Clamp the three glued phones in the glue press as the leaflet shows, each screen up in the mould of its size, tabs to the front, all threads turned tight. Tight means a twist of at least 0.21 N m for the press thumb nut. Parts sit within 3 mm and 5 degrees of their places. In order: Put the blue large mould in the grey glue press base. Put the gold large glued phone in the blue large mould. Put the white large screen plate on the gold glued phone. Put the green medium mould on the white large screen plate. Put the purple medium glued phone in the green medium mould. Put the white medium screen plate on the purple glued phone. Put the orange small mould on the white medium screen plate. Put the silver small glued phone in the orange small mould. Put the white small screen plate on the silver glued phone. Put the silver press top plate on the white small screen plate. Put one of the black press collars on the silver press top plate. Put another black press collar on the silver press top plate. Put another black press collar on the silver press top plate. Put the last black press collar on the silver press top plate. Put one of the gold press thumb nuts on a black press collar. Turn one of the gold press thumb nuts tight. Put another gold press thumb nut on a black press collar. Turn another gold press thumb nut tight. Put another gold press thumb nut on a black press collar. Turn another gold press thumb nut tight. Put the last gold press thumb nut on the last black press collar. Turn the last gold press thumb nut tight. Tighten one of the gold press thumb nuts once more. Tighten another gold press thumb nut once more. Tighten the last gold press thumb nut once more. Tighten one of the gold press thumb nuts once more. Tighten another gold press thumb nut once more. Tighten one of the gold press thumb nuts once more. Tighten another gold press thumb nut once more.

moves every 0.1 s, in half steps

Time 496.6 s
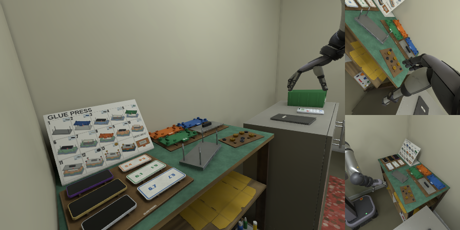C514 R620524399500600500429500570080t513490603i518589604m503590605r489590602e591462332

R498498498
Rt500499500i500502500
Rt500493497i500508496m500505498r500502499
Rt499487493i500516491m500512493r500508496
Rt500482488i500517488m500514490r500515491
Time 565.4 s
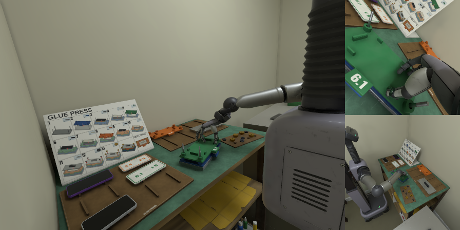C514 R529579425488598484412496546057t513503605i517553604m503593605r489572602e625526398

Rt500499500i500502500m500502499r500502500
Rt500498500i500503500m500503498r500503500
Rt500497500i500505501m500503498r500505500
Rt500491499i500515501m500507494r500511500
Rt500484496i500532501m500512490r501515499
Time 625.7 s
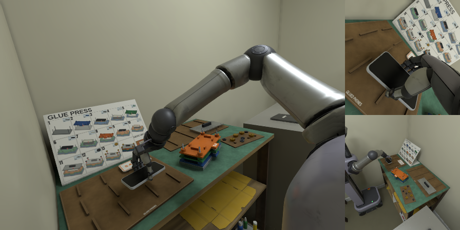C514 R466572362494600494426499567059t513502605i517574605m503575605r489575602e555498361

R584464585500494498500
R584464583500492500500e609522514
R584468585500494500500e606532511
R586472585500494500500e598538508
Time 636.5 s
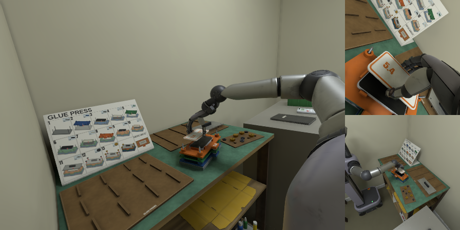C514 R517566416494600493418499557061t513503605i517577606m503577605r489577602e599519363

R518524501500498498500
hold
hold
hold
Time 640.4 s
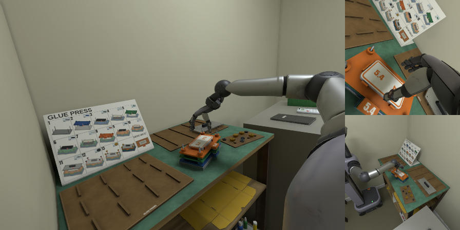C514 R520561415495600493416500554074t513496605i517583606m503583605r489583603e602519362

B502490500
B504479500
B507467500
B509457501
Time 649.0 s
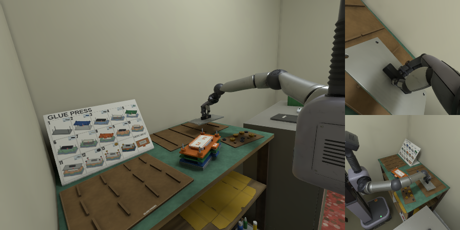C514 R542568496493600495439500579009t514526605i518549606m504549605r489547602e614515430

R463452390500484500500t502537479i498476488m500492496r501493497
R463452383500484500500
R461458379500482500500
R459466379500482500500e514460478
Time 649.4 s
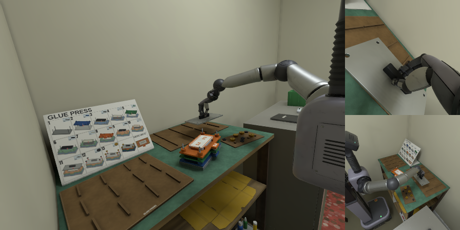C514 R535561477493600494431500573009t514527604i518549606m503549605r489547602e619506426

R458476376500482500500e508466481
R458484374500482500500
R458490374500482500500
R460494375498482500500
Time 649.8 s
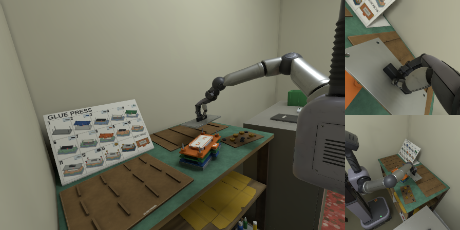C514 R528558455494600494423499564009t514527604i518549606m503549605r489547602e619499422

R460494375498482500500
R460496375500480500500e475472479
R461496379500482500500
R464496388500482500500
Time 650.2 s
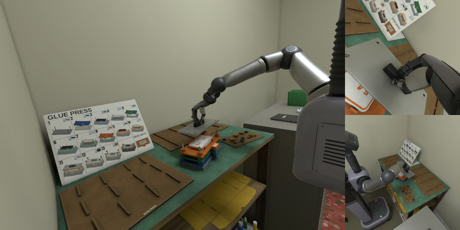C514 R521558436495600493417500556009t514527604i518549606m503549605r489547602e615493418

R470500409500486500500
R478502433500490500500t501537480m501492497r502492496
R488502463
hold
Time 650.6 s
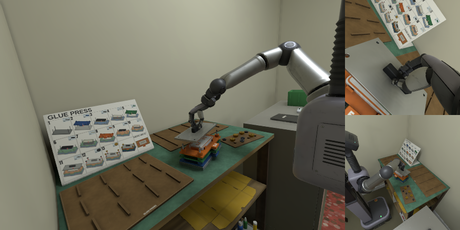C514 R516559420495600493413500549009t514527604i518549606m504549605r490547602e610490414

Rr500493497
hold
hold
R508500487500498502500
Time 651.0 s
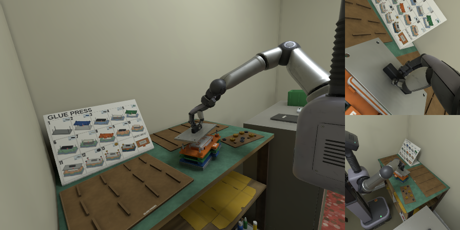C514 R516560420495600492413500549009t514527604i518549606m504549605r489547602e610490414

R517504477499498504500
R519510473e516498499
R517510477500498502500e512500500
R511506484
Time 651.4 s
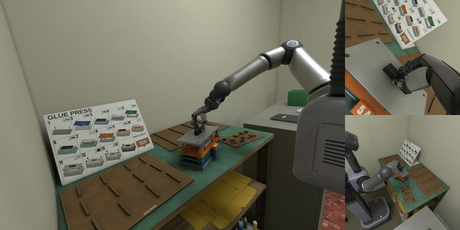C514 R519562417494599492412498548009t514527604i518549606m504549605r489547602e612489414

hold
Rt500537480r502492496
hold
hold
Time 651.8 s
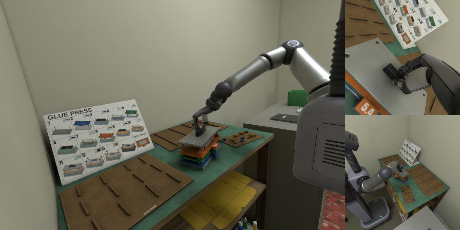C514 R520562416493599492412498548009t514527604i518549606m504549605r490547602e612489414

hold
R498496498r500493497
R498498500
hold
hold
Rr502492496
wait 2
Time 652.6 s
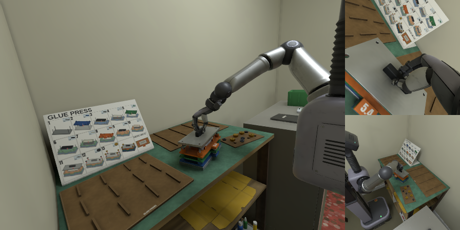C514 R519563416494599492412498548009t514527604i518549606m504549605r490547602e612489414

R500496498502500500500
R501496496r500493496
R503498496504500499500
R503500496
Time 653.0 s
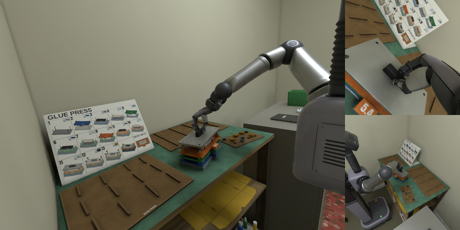C514 R520563416493600493412498548009t514527604i518549606m504549605r490548602e612489414

R500504498
R500506498
R500508498
R500508498
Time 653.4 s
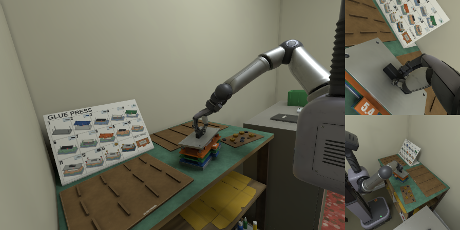C514 R520564416494600494412498548009t514527604i518549606m504549605r490547602e611489413

R500508498
R500508498
R500508498
R500508498
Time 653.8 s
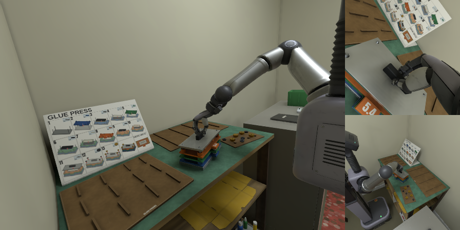C514 R520567416494600493412498548009t514527604i518549606m504549605r490547602e610489414

R500508498
R500508498
R501506496
hold
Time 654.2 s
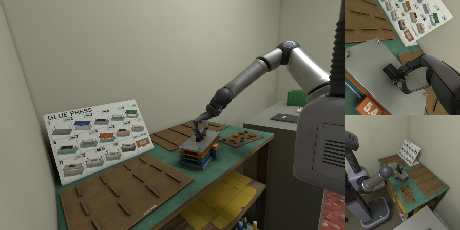C514 R520569416494600494412498548009t514527604i518549606m504549605r490547602e609489414

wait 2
R498500498t499528487i499481491m500494497r501495498
Rt499510497i500493498m500498499r500498499
R500502498t500499500i500501500m500501500r500501500
Rt500498500i500502500m500502500r500502500
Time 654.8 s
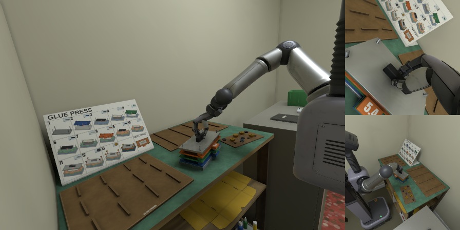C514 R520569416494600494412498548013t514524605i518550606m504550605r489548602e609489414

Rt500498500i500503500m500504500r500504500
Rt500497500i500504500m500504500r500504500
Rt499492500i500511499m500509500r500509500
Rt499495500i500508499r500509500
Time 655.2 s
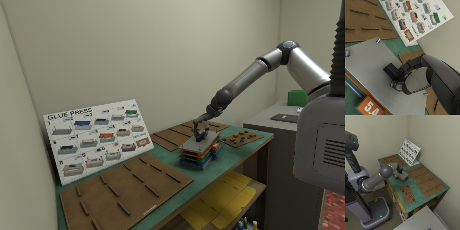C514 R520569416494600494412498548021t514521605i517555606m504555605r490553602e609490414

Ri500505499
Rm499502500
Rt500501500
R498498498i500499500
R498494498
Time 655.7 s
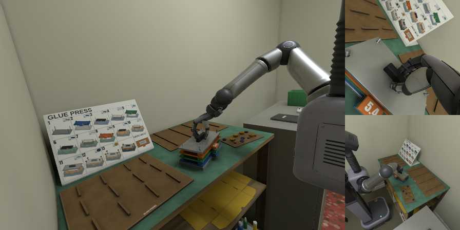C514 R520569416494600494412498548028t513519605i517560605m503560605r490560602e609490414

R498476498
R500458498
R500448498
R500450498
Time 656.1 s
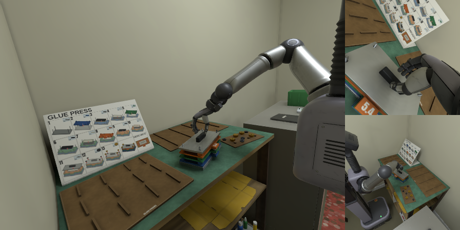C514 R520564416494600494412498548028t513519605i517559605m503560605r490560602e611488413

R498466498
hold
hold
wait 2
Rt500497500i500505501m500496498r500499500
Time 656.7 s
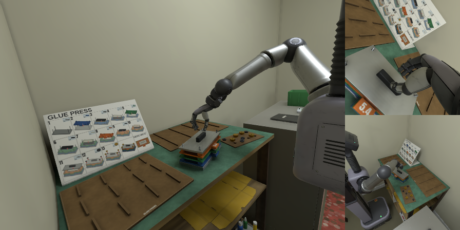C514 R520559416494600494412498548028t513519605i517559605m503560605r490560602e613488412

Rt499488501i498514502m501486489r500490496
Rt499478500i496523500m501478474r501476480
Rt500475499i496523498m502481466r502474462
Rt500481498i497516497m501491473r501485464
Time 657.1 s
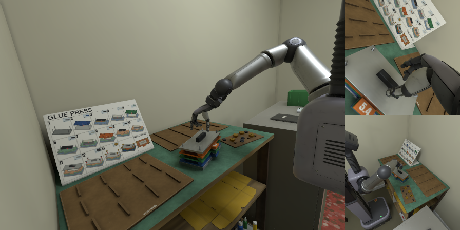C514 R520559416494600494412498548047t512500605i514581606m504538581r491537582e613488412

Rm501499484r500498476
Rm500500492r501501490
Rr501500495
B499501500
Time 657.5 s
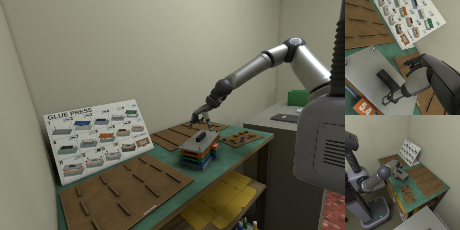C514 R520560416494600494412498548060t512490603i513589604m505537564r492534557e613488412

Rm500500499r500500498 B492504500
B480510500
B467517500
B457523500
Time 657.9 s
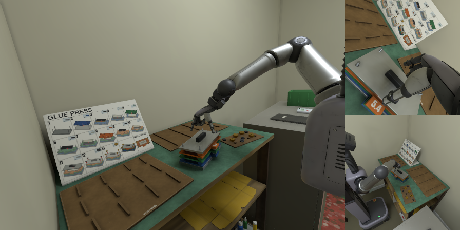C514 R521560410494600493412498548060t512490603i513589604m505537563r492534556e614487403

B452526500
B453525499
R500500502 B459522499
B468516500
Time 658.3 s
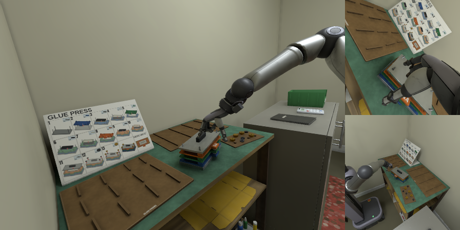C514 R526559384494600494412498548060t512490603i513589604m505537563r492534556e619488381

B481510500
hold
hold
hold
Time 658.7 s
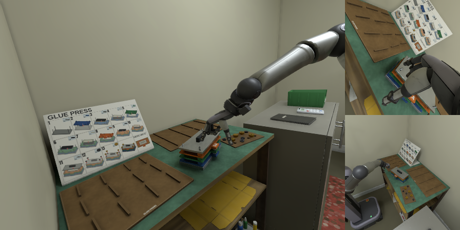C514 R527559379494600494412498548060t512490603i513589604m505537563r492534556e620488376

hold
hold
hold
hold
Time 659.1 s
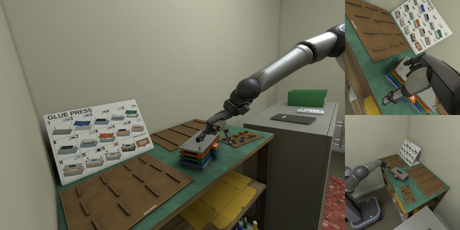C514 R527559379494600494412498548060t512490603i513589604m505537563r492534556e620488376

R507502518500506500500t500505501i500498501
R516504535500512498500t501510499i500491500
R529508564502520498500t501514494i500489496
R537510584503526496500t500513488i500488490
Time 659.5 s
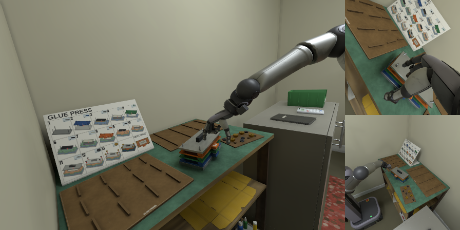C514 R530560385494600494415498553045t513500603i513579604m505537563r492534556e622488376

R543512599503530496500t500510488i500489487e526512513
R546512604503532496500t500511492i500490491e524516515
R546514606503534496500t501511496i501490495e520516514
R546514606503534496500t500503500i500499500e514516513
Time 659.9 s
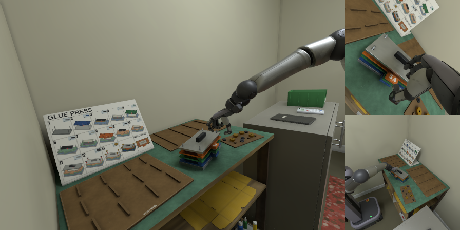C514 R537563403495600496427499568024t513514591i513566592m505537563r492534556e626490378

R546516606505534497500t500509497i501490497m500500498r500500498e508516514
R546520606505532497500t500502500i500496500m500500499r500499500
R546526604503532494500r500500501
R546534602503532494500t500498500i500499500m500500501r500500501
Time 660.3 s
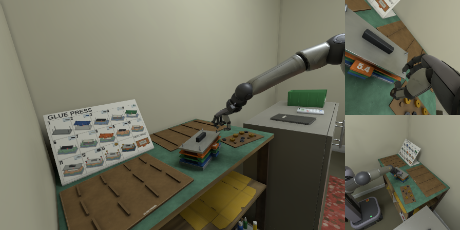C514 R546566423497600499442499582017t514519591i514560591m505537562r492533555e627494381

R543546597501532496500t501507498i502491497m500500499r500501498
R539554595503530496500t501500500i500501500m500500501r500501500e481536527
R537558586503526496500t500499500i499503501
R535558578503524496500t500497501i499505502r500500501
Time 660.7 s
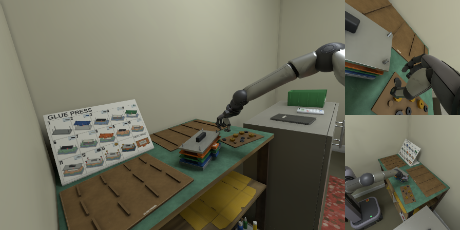C514 R553575440499600500458500591015t514520590i514559591m505537562r492534555e623499386

R528548560500520498500
R519534542502514498500
R510518524
hold
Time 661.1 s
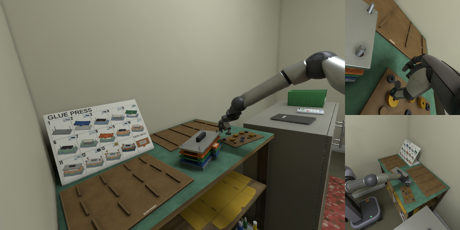C514 R557583449500600500467500595017t514519591i514560592m505537563r492534555e620504388

hold
R500498498500500500500
hold
hold
R498514498
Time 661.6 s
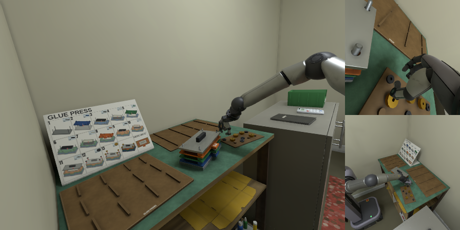C514 R557583450500600500468500595017t514519591i514560592m505537563r492534555e620504389

R497530495
R497538495
R498532498
R500526498
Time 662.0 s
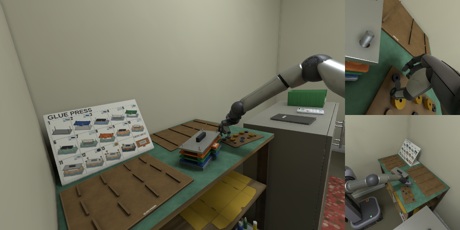C514 R557589450500600500468500595017t514519591i514560592m505537563r492534555e618506389

R500520498
R498512498
R498506498
hold
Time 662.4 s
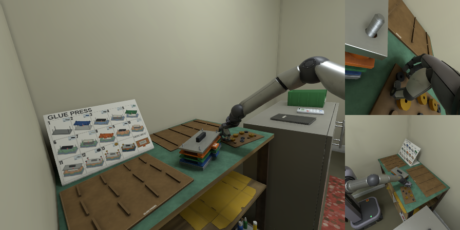C514 R557592450500600500468500595017t514519591i514560592m505537563r492534555e616508390

hold
hold
Rt500504500i500496500
Rt500505500i500495500
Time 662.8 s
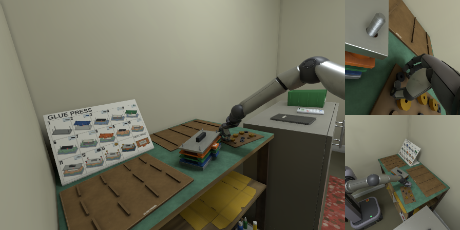C514 R557592450500600500468500595016t514519591i514560591m505537563r492534555e616508390

hold
Ri501495500
Ri500495500
Rt500501500i500495500
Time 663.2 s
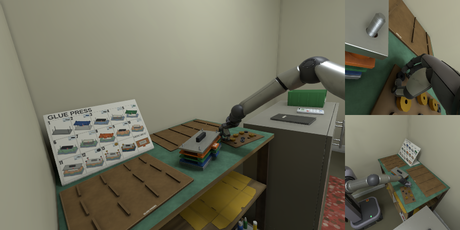C514 R557592450500600500468500595009t514524591i515554592m505537563r492534555e616508390

Rt500498500i500499500
Rt500501499i500498499m500500499r500500499
R500494498t501503498i501498498m500500497r500500497
R498476498t501505498i501496498
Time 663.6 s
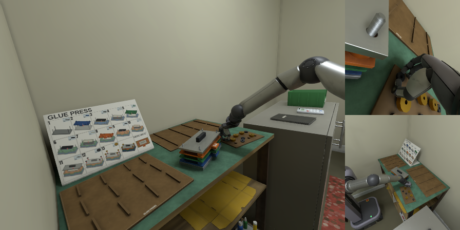C514 R557592449500600500468500595009t514523590i515553591m505536562r492534555e616507390

R495452495m500500497e518486493
R479426482500498500500i500496499m500500497r500500498
R461410466500494500500r500500498
R444402453500490500500m500500497r500500498
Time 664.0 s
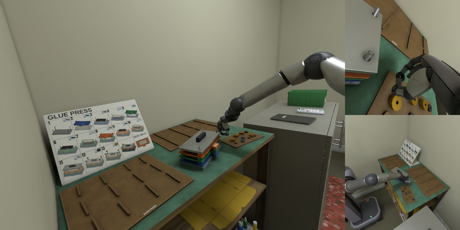C514 R554581447500600500466500594007t515524590i515552591m505537558r492534551e618503388

R431404443500488500500r500500498
R421420435500488500500
R412440427500486500500m500501498r500501498e463476479
R405462421500484500500e452486483
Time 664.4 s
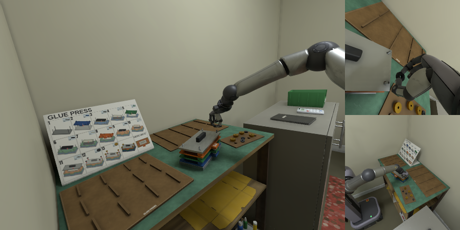C514 R541567436500600500459500591007t515524590i515553591m505537555r492535549e614497383

R401478419500482500500e444492484
R398488416500482500500e435496480
R398494414500482500500e431500477
R398498414500484500500e429506475
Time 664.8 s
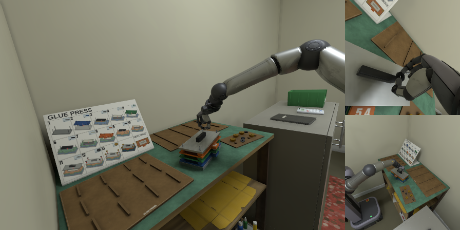C514 R523564422500600500450500586008t515525590i515553591m505538554r492535548e603496379

R398500416500484500500
R401500419500484500500
R407504422500484502500
R426504438500486502500
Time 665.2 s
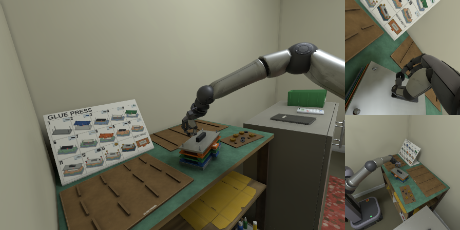C514 R507564409501600500442500582008t515525590i515553591m505538554r492535548e590498374

R446504453500490502500
R470500474
R488500488500498500500
hold
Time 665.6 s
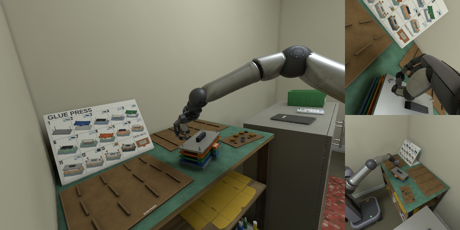C514 R498565402500600500438500578008t515525590i515553591m505538554r492535548e585499371

hold
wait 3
R502496500
hold
hold
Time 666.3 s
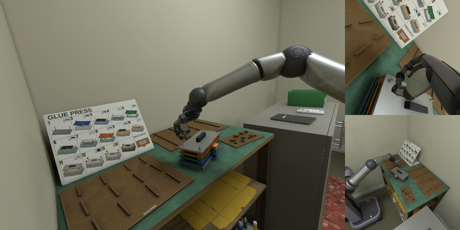C514 R498565402500600500438500578008t515525590i515553591m505538554r492535548e585499372

hold
R500500498
R501504496498500500500
R501508496496500497500
R501510494494500497500
R501510494494500497500
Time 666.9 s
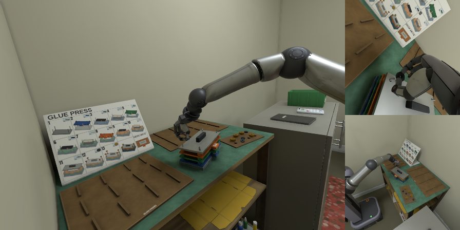C514 R498566401501600498438502578008t515525590i515553591m505538554r492535548e585500372

R501510494
R501512496496500497500e500512510
R501512496t499503499
R500512498
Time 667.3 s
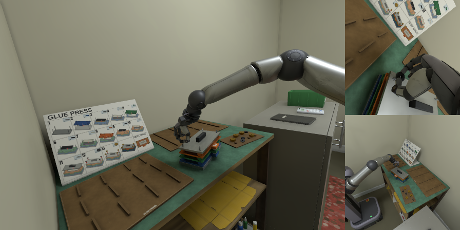C514 R499568401503600496438505578008t515525590i515553591m505538554r492535548e584502373

R500512498
R500512498
R500512498
R500512498
